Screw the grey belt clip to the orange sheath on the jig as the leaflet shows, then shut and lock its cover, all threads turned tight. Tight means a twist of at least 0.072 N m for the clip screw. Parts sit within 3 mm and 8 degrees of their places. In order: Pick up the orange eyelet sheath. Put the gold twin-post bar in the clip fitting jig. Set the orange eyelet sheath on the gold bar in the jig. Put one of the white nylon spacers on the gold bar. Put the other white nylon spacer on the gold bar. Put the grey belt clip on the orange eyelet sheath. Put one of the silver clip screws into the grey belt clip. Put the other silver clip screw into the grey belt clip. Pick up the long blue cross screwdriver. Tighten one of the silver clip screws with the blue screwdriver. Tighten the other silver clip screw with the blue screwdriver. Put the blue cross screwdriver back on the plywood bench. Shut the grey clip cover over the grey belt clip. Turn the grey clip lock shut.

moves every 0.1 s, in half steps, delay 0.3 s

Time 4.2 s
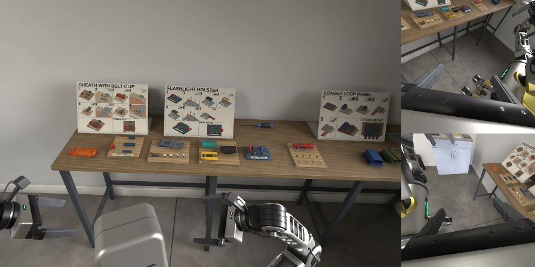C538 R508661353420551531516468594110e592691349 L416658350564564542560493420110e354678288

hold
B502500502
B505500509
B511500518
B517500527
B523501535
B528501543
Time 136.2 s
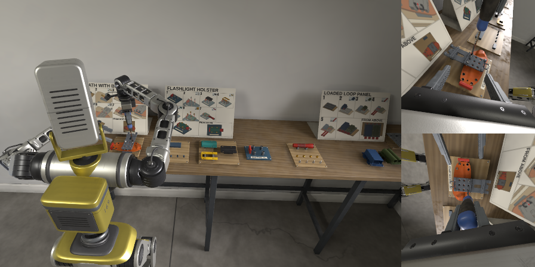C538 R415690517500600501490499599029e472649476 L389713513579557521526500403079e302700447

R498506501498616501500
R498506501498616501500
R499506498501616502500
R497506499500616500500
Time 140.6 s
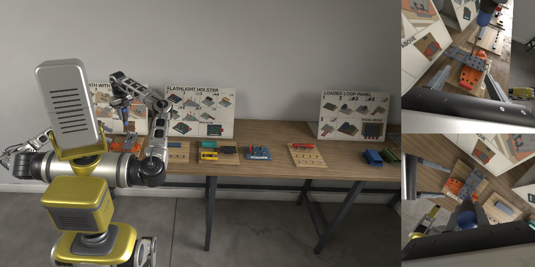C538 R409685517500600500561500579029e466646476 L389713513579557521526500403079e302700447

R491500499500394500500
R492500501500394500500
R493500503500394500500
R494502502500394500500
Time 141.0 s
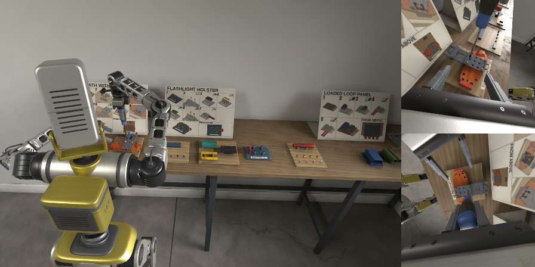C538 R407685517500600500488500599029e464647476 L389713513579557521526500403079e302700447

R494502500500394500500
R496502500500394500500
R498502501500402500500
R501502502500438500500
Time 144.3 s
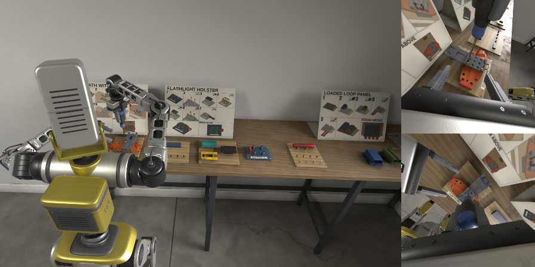C538 R405689517500600501567500574029e463648476 L389713513579557521526500403079e302700447

R498504501498614501500e497488497
R496504502498614501500
R496504500500616500500
R496504502500616500500
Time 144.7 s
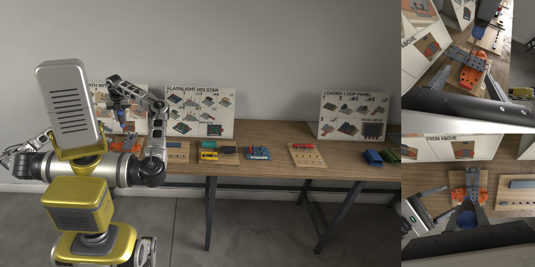C538 R405689517500600501600500500029e463646476 L389713513579557521526500403079e302700447

R498504501501614502500
R498504501501614502500
R498504501501612502500
R502502504499594503500
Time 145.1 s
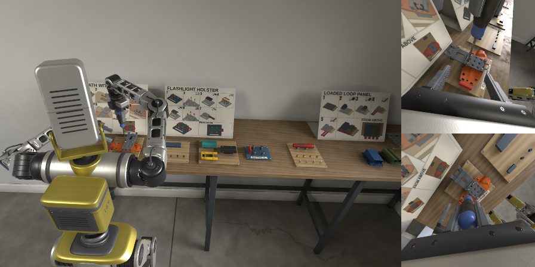C538 R404689517501600500567500426029e462645475 L389713513579557521526500403079e302700447

R500502500501568502500
R500494500501538502500
R498488501500510500500
R499488503498478501500
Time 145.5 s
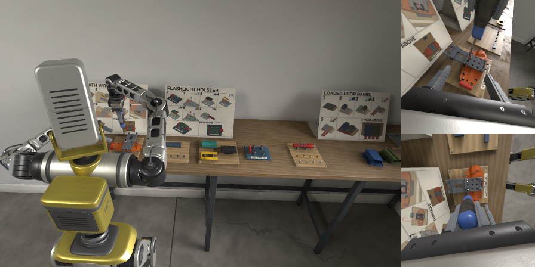C538 R405689517500600500506500400029e462644475 L389713513579557521526500403079e302700447

R497496499500450500500
R500500500500420500500
R500500500500398500500
R499498498500390500500
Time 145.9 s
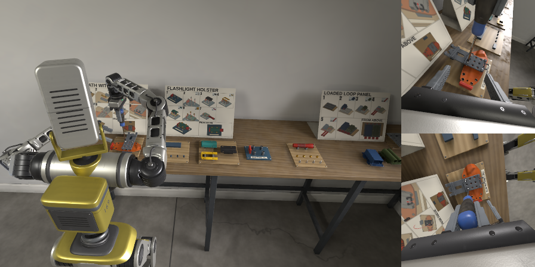C538 R404687518500600500502500400029e462643475 L389713513579557521526500403079e302700447

R500498496502388499500
R500500496502386499500
R501500497500386500500
R502500499500386500500
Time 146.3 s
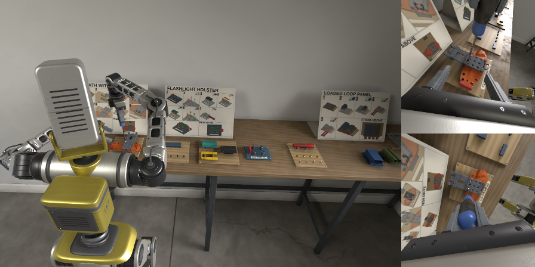C538 R404688517500600500560500420029e462644475 L389713513579557521526500403079e302700447

R503500501500386500500
R502500499500386500500
R502498499500386500500
R503500501500386500500
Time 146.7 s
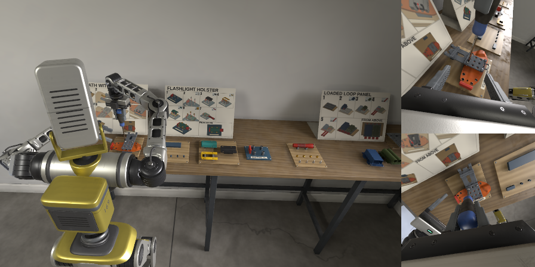C538 R405687517500600500600500491029e463645476 L389713513579557521526500403079e302700447

R501500502499386498500
R503500501500386500500
R500500500500386500500
R501500502500386500500
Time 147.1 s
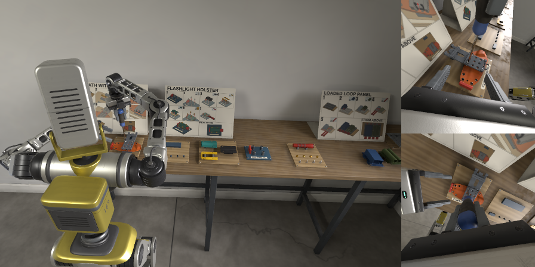C538 R405688517500600500566500575029e463647476 L389713513579557521526500403079e302700447

R499500503500386500500
R501500502500386500500
R500500500500386500500
R500498500500386500500
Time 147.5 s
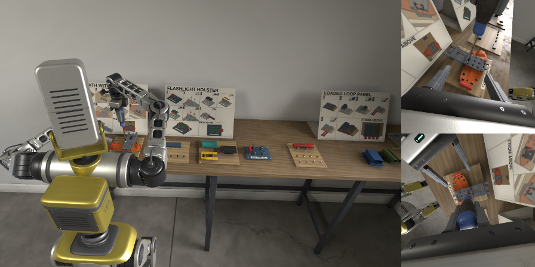C538 R405688517500600500499500600029e463648476 L389713513579557521526500403079e302700447

R500500500500386500500
R501500502500386500500
R499500503500394500500
R498504501500432500500
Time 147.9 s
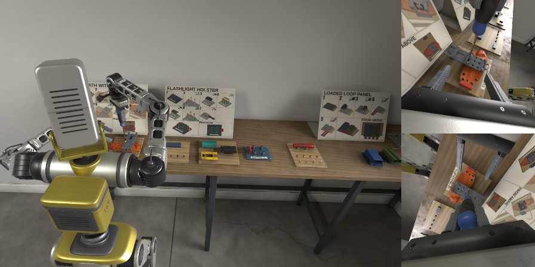C538 R405687517500600500419500558029e463649477 L389713513579557521526500403079e302700447

R500510500
R499512498502496499500
R499508498
R500508500
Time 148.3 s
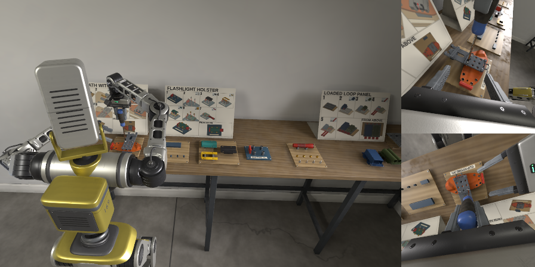C538 R405688518500600500400500501029e462650477 L389713513579557521526500403079e302700447

hold
hold
R500506500500546500500
R500506500500594500500
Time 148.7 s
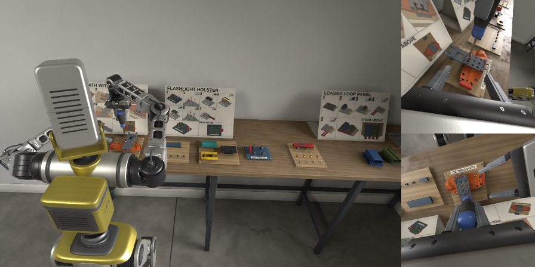C538 R405689517500600501400500500029e463650477 L389713513579557521526500403079e302699447

R500506500500614500500
R503506501498614501500
R503506501498616501500
R499506498500616500500
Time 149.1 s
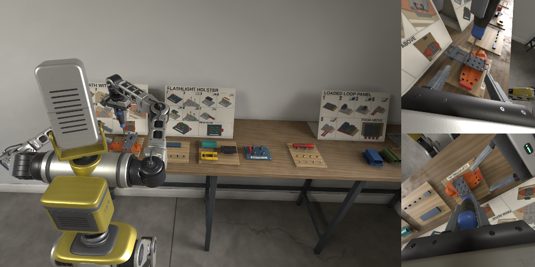C538 R405689517500600501409500541029e463650477 L389713513579557521526500403079e302700447

R501506497500616500500
R499506498500616500500
R500506500498616501500
R500506500498616501500
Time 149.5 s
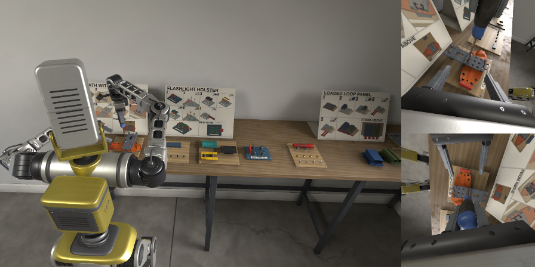C538 R405689517500600501479499598029e463649477 L389713513579557521526500403079e302700447

R498506496500616500500
R498504496500616500500
R498504501498616501500
R498504501498616501500
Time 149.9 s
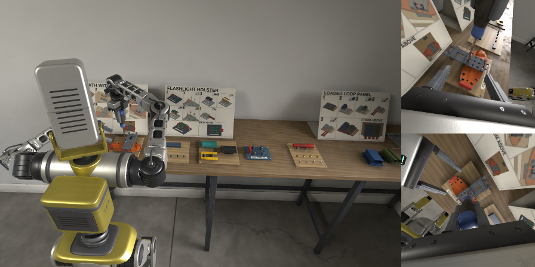C538 R405689517500600501550500587029e463649476 L389713513579557521526500403079e302700447

R498504501498616501500
R496504500500616500500
R496504502498616501500
R497504503498616501500
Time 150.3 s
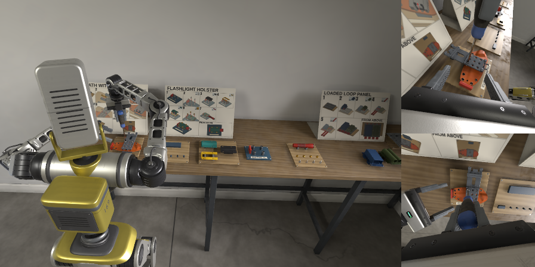C538 R405689517500600501598500521029e463648476 L389713513579557521526500403079e302700447

R497504499501616502500
R500504500501616502500
R498504501501616502500
R501504502499612503500
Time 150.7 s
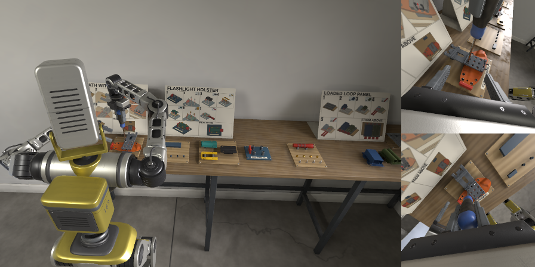C538 R404689517501600500574500433029e462646476 L389713513579557521526500403079e302700447

R496504502500594500500
R496504502500570500500
R496496502500538500500
R500490500501510502500
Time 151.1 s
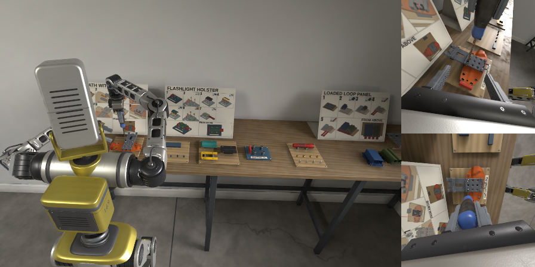C538 R405689517500600500507500400029e462645475 L389713513579557521526500403079e302700447

R500490500501480502500
R502494499501452502500
R499498498500420500500
R501500497500398500500
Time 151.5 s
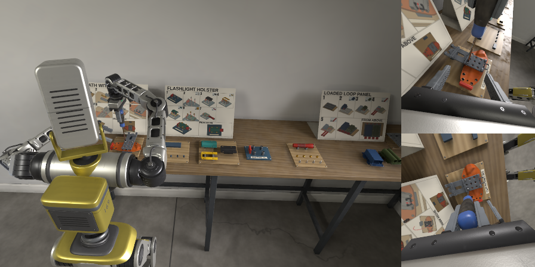C538 R404688517500600500497500400029e462644475 L389713513579557521526500403079e302700447

R497500499499388498500
R500500500499388498500
R501500497500386500500
R501500497500386500500
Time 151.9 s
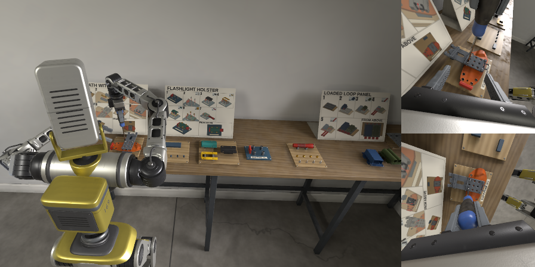C538 R404688517500600500552500414029e462645475 L389713513579557521526500403079e302700447

R502500499500386500500
R500500500500386500500
R502500499500386500500
R504500498500386500500
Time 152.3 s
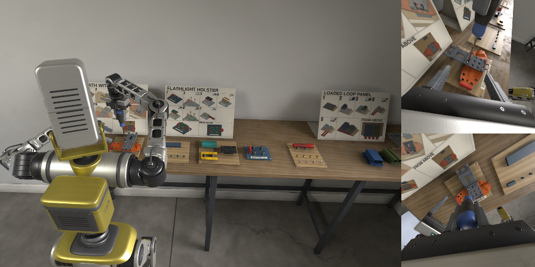C538 R404688517500600500598500481029e462646476 L389713513579557521526500403079e302700447

R503498501500386500500
R503498501500386500500
R501500502500386500500
R501500502500386500500
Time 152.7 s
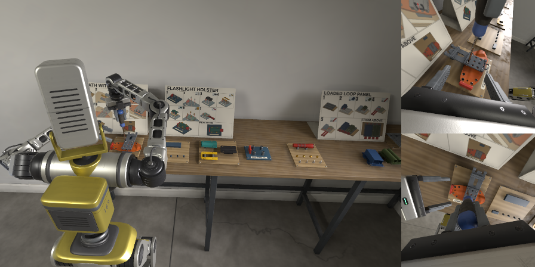C538 R405688517500600500573500568029e463648476 L389713513579557521526500403079e302700447

R501500502500386500500
R501500502500386500500
R498500501499386498500
R498500501499386498500
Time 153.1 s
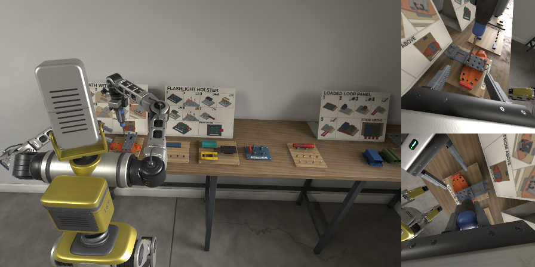C538 R405688517500600500509500600029e463649476 L389713513579557521526500403079e302700447

R500500500500386500500
R501498502500386500500
R499498503500386500500
R498500501500394500500
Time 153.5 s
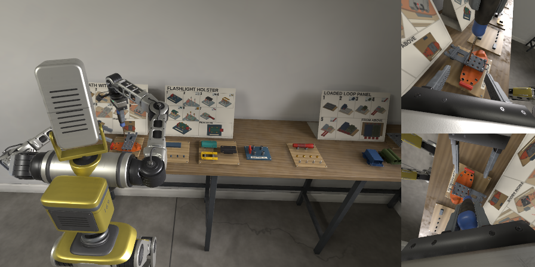C538 R405688517500600500425500566029e462650477 L389713513579557521526500403079e302700447

R500506500500432500500
R500508500
R500510500500496500500
R500510500
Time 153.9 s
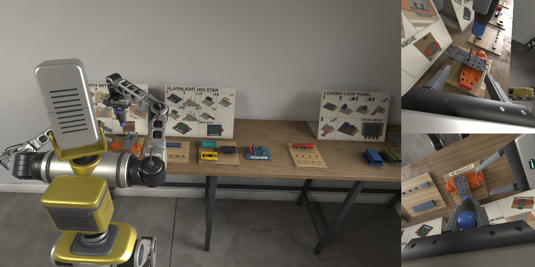C538 R405688518500600500400500505029e462650477 L389713513579557521526500403079e302700447

hold
hold
hold
R500506500500546500500
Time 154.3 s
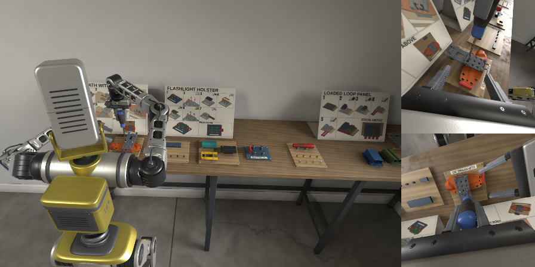C538 R405689518500600500400500500029e462651477 L389712513579557521526500403079e302699447

R502506499500594500500
R502506499500614500500
R502506499500616500500
R501506497500616500500
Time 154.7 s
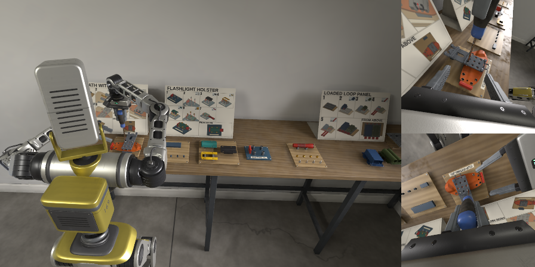C538 R405689517500600500405500532029e462651477 L389713513579557521526500403079e302700447

R501506497500616500500
R499506498500616500500
R500506500498616501500
R500506500498616501500
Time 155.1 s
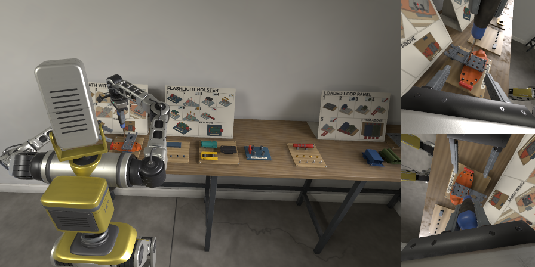C538 R405689517500600501450499587029e463650477 L389713513579557521526500403079e302700447

R500506500498616501500
R498506496500616500500
R497506497500616500500
R498506501498616501500
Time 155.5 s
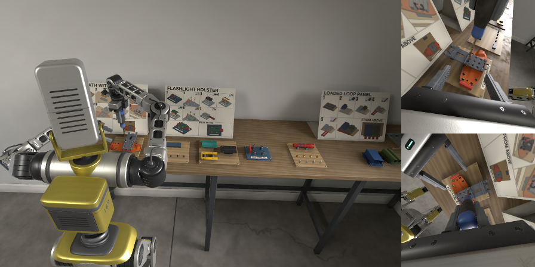C538 R405689517500600501531500595029e463650477 L389713513579557521526500403079e302700447

R496506502498616501500
R498506501498616501500
R496506500500616500500
R500506500499616503500
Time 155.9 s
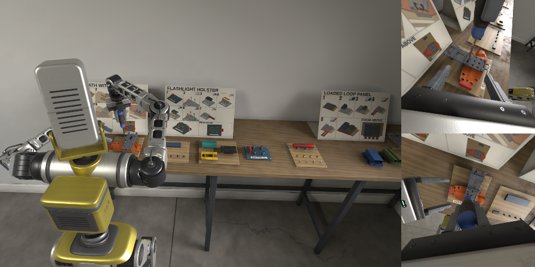C538 R405689517500600501595500531029e463648476 L389713513579557521526500403079e302700447

R500506500499614503500
R499506503499616503500
R496504500500616500500
R496504502500616500500
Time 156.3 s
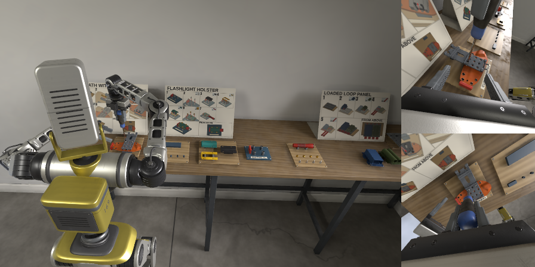C538 R405689517500600501587500450029e463647476 L389713513579557521526500403079e302700447

R496504502500612500500
R502504504499594503500
R500504500501570502500
R500496500501540502500
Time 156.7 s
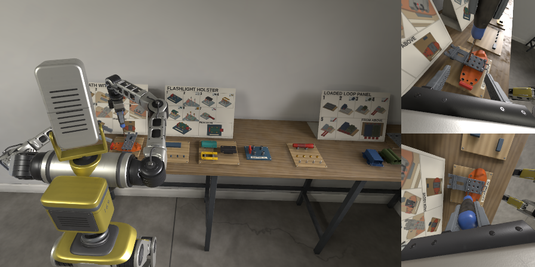C538 R404689517501600500522500402029e462646476 L389713513579557521526500403079e302700447

R496490502500510500500
R498490501500478500500
R499494498500450500500
R502498499500422500500
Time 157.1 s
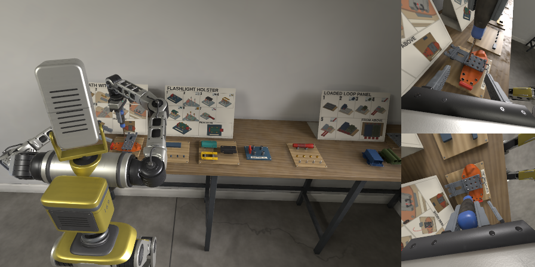C538 R405689517500600500490500401029e462645475 L389713513579557521526500403079e302700447

R502500499500400500500
R499500498500388500500
R499500498500386500500
R500500500500386500500
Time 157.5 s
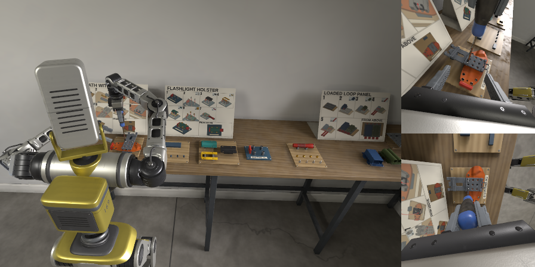C538 R404688517500600500533500406029e462645475 L389713513579557521526500403079e302700447

R502500499500386500500
R502500499500386500500
R502500499500386500500
R502498499500386500500
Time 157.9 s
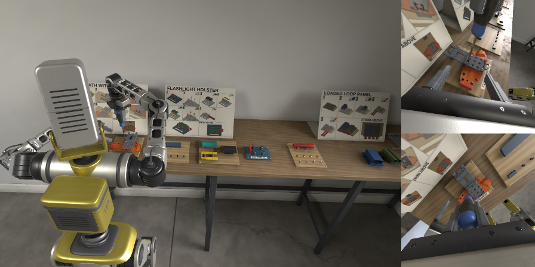C538 R404688517500600500596500471029e462647476 L389713513579557521526500403079e302700447

R502498499500386500500
R500500500500386500500
R501500502500386500500
R501500502500386500500
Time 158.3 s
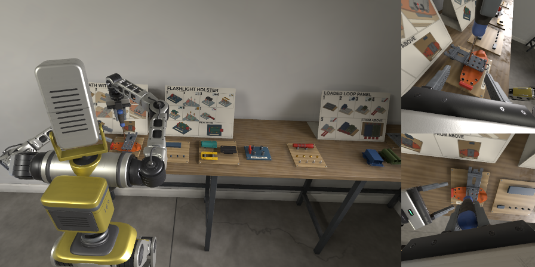C538 R405688517500600500586500551029e463648476 L389713513579557521526500403079e302700447

R500500500500386500500
R502500499500386500500
R502500499500386500500
R501500502500386500500
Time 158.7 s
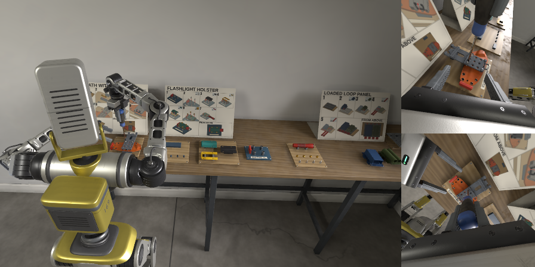C538 R405688517500600500520500598029e462649476 L389713513579557521526500403079e302700447

R499500503500386500500
R499498503500386500500
R501498502500386500500
R500500500500386500500
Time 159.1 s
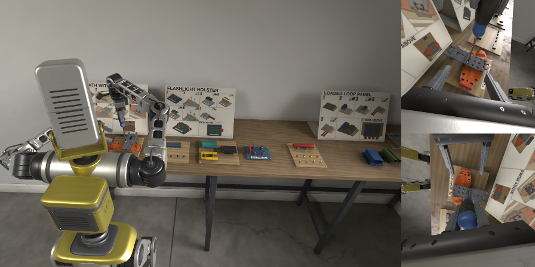C538 R405688517500600500440500580029e462650477 L389713513579557521526500403079e302700447

R498502501500394500500
R498504501500432500500
R500508500
R500510500
